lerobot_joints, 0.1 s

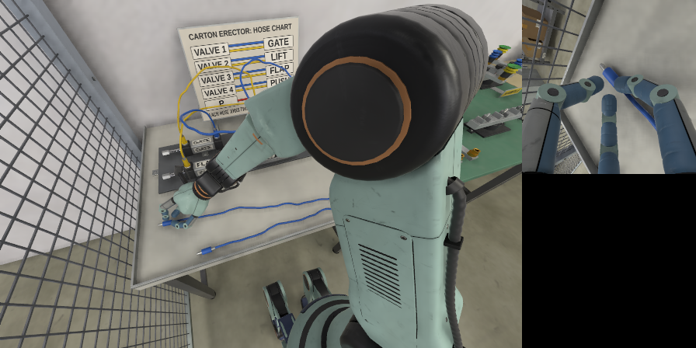R joints -27 16 120 79 36 48, 349 367 36, 3 73 -68, -2 -68 -73, 14, tips 0 -15 147, 13 8 146, -13 8 146. Torso joints 161. Base. Head -17 53. Camera 52 188 553, 58 -18 -80, -29 -96 0
{"j1.pos": -26.7, "j2.pos": 16.4, "j3.pos": 120.3, "j4.pos": 79.4, "j5.pos": 36.3, "j6.pos": 48.5, "grip.pos": 10, "thumb_x.pos": 0.0, "thumb_y.pos": -15.2, "thumb_z.pos": 146.7, "index_x.pos": 12.7, "index_y.pos": 7.9, "index_z.pos": 146.3, "middle_x.pos": -12.7, "middle_y.pos": 7.6, "middle_z.pos": 146.3, "t1.pos": 160.8, "forward.pos": 0.0, "left.pos": 0.0, "turn_left.pos": 0.0, "pan.pos": -17.0, "tilt.pos": 52.9}

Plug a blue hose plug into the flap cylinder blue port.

{"j1.pos": -27.3, "j2.pos": 17.4, "j3.pos": 120.3, "j4.pos": 81.5, "j5.pos": 35.5, "j6.pos": 46.9, "grip.pos": 10, "thumb_x.pos": 0.0, "thumb_y.pos": -15.1, "thumb_z.pos": 146.6, "index_x.pos": 13.1, "index_y.pos": 8.0, "index_z.pos": 146.5, "middle_x.pos": -13.0, "middle_y.pos": 7.7, "middle_z.pos": 146.5, "t1.pos": 160.8, "forward.pos": 0.2, "left.pos": 0.1, "turn_left.pos": 0.0, "pan.pos": -17.0, "tilt.pos": 52.8}
